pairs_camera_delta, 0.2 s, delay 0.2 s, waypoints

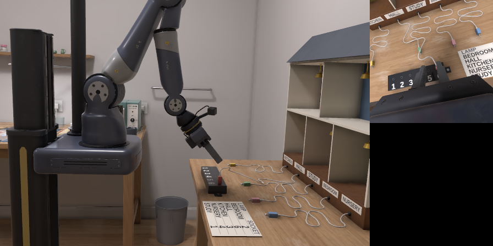R 105 114 1109, 61 78 14, 7 13 -99, 28. Base. Camera 1158, 3 -99 -14

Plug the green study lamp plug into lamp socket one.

position x=+49 y=-36 z=+28 rotation rx=-2.6 ry=-2.7 rz=+17.7 | base forward=+0 left=-1 turn_left=+0.0
